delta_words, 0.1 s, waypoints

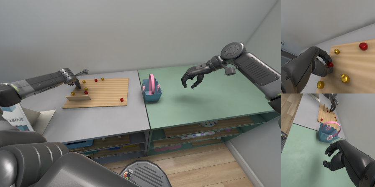R 273 367 404, 0 100 0, -94 0 35, 22, tips 15 28 125, 24 65 125, 6 65 125, -10 40 66, -21 39 60. L -491 480 542, -11 99 13, 63 17 -76, 17, tips 15 -30 125, 24 -61 126, 6 -62 126, -10 -40 66, -21 -39 60. Base. Head 22 44. Camera 508, -1 73 69, 100 2 0

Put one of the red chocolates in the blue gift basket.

R right 0 tipaway 0 close 1t500500500i500500500m500500500r500500500l499500500 L right 0 tipaway 0 close 17t501488496i499506497m500505497r500500496l501500496 B500500500 E499500
